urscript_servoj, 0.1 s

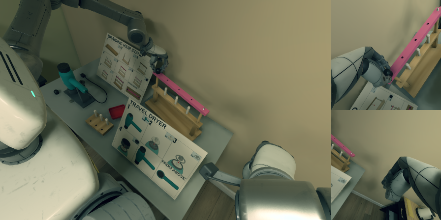R joints 149 127 -104 140 -91 84 -140, 367 -360 481, 23 -10 -97, 97 2 23, 0, tips 23 48 87, 19 51 134, 6 47 80, -10 43 71. L joints 105 67 -112 95 -80 31 -161, 663 192 283, 0 0 -100, -88 48 0, 18, tips 16 -32 134, 26 -67 136, 7 -66 135, -11 -47 60. Torso joints 732. Base. Camera 102 -264 861, 52 34 -78, 66 -75 11
servoj([2.6059, 2.2115, -1.8197, 2.4468, -1.5804, 1.4719, -2.4450]) # right
rq_move(255) # right
set_thumb([0.023, 0.048, 0.087]) # right
set_index([0.019, 0.051, 0.134]) # right
set_middle([0.006, 0.047, 0.080]) # right
set_ring([-0.010, 0.043, 0.071]) # right
servoj([1.8248, 1.1627, -1.9576, 1.6568, -1.3968, 0.5433, -2.8170]) # left
rq_move(210) # left
set_thumb([0.016, -0.032, 0.134]) # left
set_index([0.026, -0.067, 0.136]) # left
set_middle([0.007, -0.066, 0.135]) # left
set_ring([-0.011, -0.047, 0.060]) # left
set_torso([0.732])
set_base([0.000, 0.000, 0.0000])

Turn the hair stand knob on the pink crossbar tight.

servoj([2.6063, 2.2123, -1.8187, 2.4475, -1.5803, 1.4737, -2.4453]) # right
set_index([0.019, 0.051, 0.135]) # right
set_ring([-0.011, 0.043, 0.072]) # right
servoj([1.7965, 1.1728, -1.9319, 1.6451, -1.3487, 0.5443, -2.9007]) # left
rq_move(246) # left
set_thumb([0.017, -0.048, 0.130]) # left
set_index([0.024, -0.058, 0.133]) # left
set_middle([0.007, -0.058, 0.131]) # left
set_base([0.000, 0.000, 0.0002])
